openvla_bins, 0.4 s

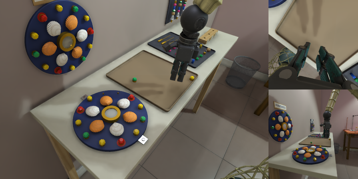R 181 -65 735, -7 73 68, 23 -65 72, 30. Base. Camera 523, 6 -73 -69

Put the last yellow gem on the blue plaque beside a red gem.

176 108 168 125 161 161 68 128 128 128
